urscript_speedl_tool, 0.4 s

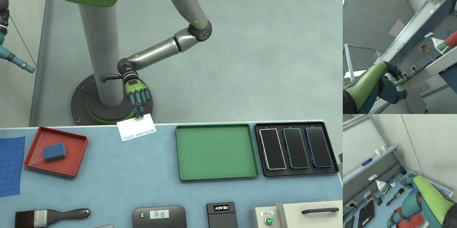R -343 715 410, 66 45 -61, -70 7 -71, 96, tips 15 -12 123, 21 106 124, 4 106 125, -13 107 122, -28 104 102. L -17 1029 484, 30 42 -86, -13 91 40, 33, tips 15 -23 124, 24 -71 125, 6 -71 125, -10 -40 66, -22 -39 59. Camera 1878, 9 90 43, 99 -10 0

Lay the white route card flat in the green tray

speedl(in_tool([0.000, 0.000, 0.000, 0.00, 0.00, 0.00]), a=5) # right
rq_move(0) # right
set_thumb([0.000, 0.000, 0.000]) # right
set_index([0.000, 0.000, 0.000]) # right
set_middle([0.000, 0.000, 0.000]) # right
set_ring([0.000, 0.000, 0.000]) # right
set_little([0.000, 0.000, 0.000]) # right
speedl(in_tool([0.016, -0.019, 0.060, 0.49, -0.01, -0.03]), a=5) # left
rq_move(159) # left
set_thumb([0.000, 0.000, 0.000]) # left
set_index([0.000, 0.000, 0.000]) # left
set_middle([0.000, 0.000, 0.000]) # left
set_ring([0.000, 0.000, 0.000]) # left
set_little([0.000, 0.000, 0.000]) # left
